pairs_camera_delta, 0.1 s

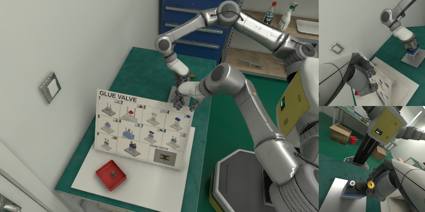R 111 -118 1154, -1 63 78, 82 45 -35, 16, tips 16 33 134, 27 65 136, 7 65 135, -11 47 60. L 104 -1 847, -2 65 76, 86 41 -32, 24, tips 15 -30 134, 25 -71 135, 6 -71 135, -11 -72 131. Base. Camera 963, 2 -64 -77

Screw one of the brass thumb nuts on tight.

R: position x=-1 y=-1 z=+0 rotation rx=-1.4 ry=+17.2 rz=+21.4 grip=-15 thumb thumb_x=+1 thumb_y=+18 thumb_z=-5 index index_x=-3 index_y=-13 index_z=-5 middle middle_x=-1 middle_y=-8 middle_z=-3 ring ring_x=+0 ring_y=+0 ring_z=+0 | L: position x=+0 y=+0 z=+0 grip=-1 thumb thumb_x=+0 thumb_y=+0 thumb_z=+0 index index_x=+0 index_y=+0 index_z=+0 ring ring_x=+0 ring_y=+1 ring_z=+0 | base forward=+0 left=+0 turn_left=+0.0
